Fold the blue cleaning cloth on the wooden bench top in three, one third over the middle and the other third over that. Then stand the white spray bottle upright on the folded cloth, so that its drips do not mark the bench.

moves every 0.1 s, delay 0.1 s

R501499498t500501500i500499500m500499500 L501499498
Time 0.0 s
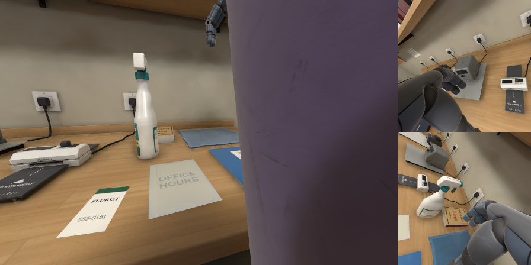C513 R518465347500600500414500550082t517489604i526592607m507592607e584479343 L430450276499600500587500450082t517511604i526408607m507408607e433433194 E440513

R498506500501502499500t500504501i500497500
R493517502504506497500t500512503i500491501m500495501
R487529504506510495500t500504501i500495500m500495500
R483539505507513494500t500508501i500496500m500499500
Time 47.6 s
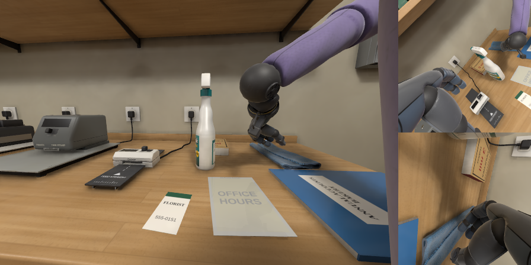C509 R552523347577562514471515594028t517518606i526562606m507562606e590452319 L450452296500600500464500407082t517511604i526408607m507408607e412449220 E460509

R497487501500494501500
hold
hold
hold
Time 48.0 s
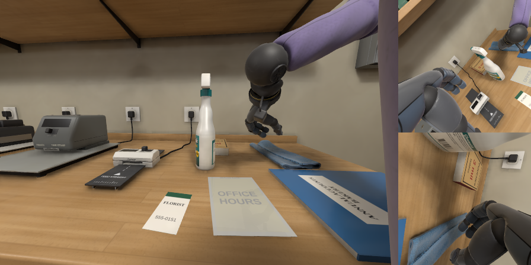C509 R550517349574564520462515591030t516517606i526563606m507563606e595451316 L450452296500600500464500407082t517511604i526408607m507408607e412449220 E460509

hold
R506500502501502503500t500498500i500502500m500502500
R513501505501505507500t500495500i500505500m500505500
R520503508501507511500
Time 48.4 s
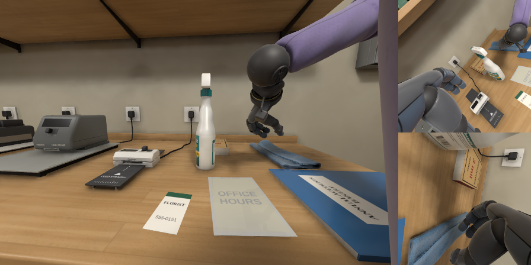C509 R552518349573566519464514592033t516516606i526565606m507565606e596452316 L450452296500600500464500407082t517511604i526408607m507408607e413449220 E460509

R524504510502508512500t500495500i500504500m500504500
R521503509502507511500t500495500i500504500m500504500
R516502507502506508500e522532491
R513502505501505507500e514516491
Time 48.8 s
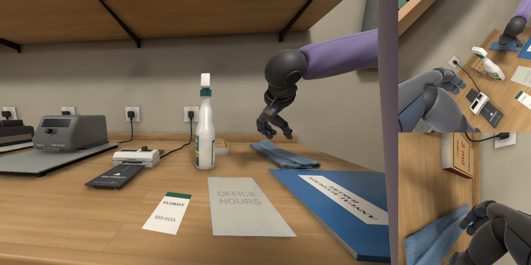C509 R560521354563577513472506596044t516510606i526570606m507570606e611468311 L450452296500600500464500407082t517511604i526408607m507408607e412449220 E460509

R514502505501505507500t501496500i500504500m500504500e510494488
R520502507502507510500e510474481
R525504509502509512500t500494500i500506500m500506500
R527505510502510514500
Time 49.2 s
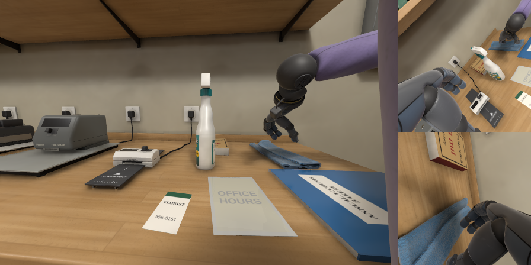C509 R567522357553584510481501598052t517507606i526574606m507574606e617466305 L450452296500600500464500407082t517511604i526408607m507408607e412449220 E460509

R527506510501509514500t500494500i500506500m500506500
R527506511502509514500t500495500
R525506510502509513500t500495500i500505500m500505500
R520505507502508511500
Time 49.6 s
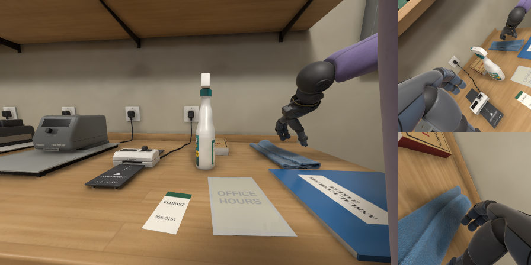C509 R578526362535593506495496600065t517500606i526580607m507580607e621457295 L450452296500600500464500407082t517511604i526408607m507408607e412449220 E460509

R515506505501506508500t500497500i500503500m500503500
R512508503501503505500i500502500m500502500
R510510501t500498500i500502500m500502500
R508511500500500500500i500502500m500502500
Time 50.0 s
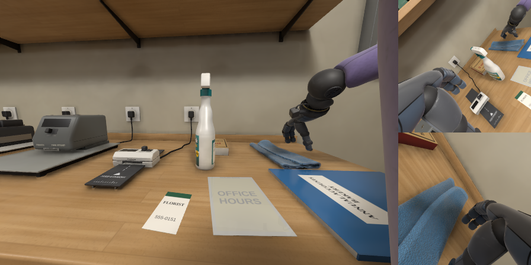C509 R584530365525597505503494600072t516496606i526584607m507584607e623456291 L450452296500600500464500407082t517511604i526408607m507408607e412449220 E460509

R506510499
R503505499
hold
R500498498
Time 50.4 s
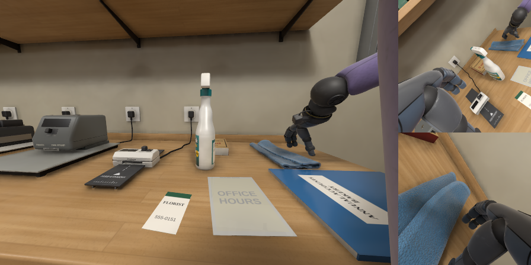C509 R587534365526597505502495600074t516495606i526585607m507585607e623457291 L450452296500600500464500407082t517511604i526408607m507408607e412449220 E460509

hold
R500499498
R497503499
R494506499499501500500
R492506499498501499500
R492505498
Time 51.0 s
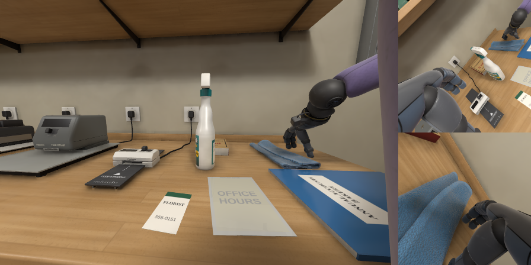C509 R585535365526597504503495600074t516495606i526585607m507585607e623458293 L450452296500600500464500407082t517511604i526408607m507408607e412449220 E460509

R492503498499502500500
R491500498500504500500
R491499498500505500500
R491498498500504500500
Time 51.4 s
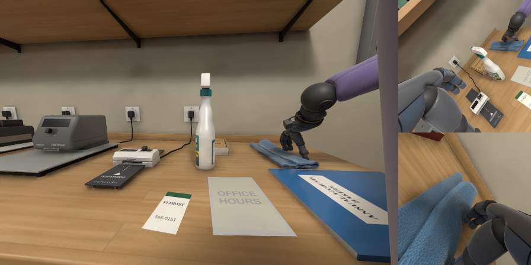C509 R582537365526596501506497600074t516495606i526585607m507585607e622462296 L450452296500600500464500407082t517511604i526408607m507408607e412449220 E460509

R491498498499504500500
R492498498499504500500
R495498498
hold
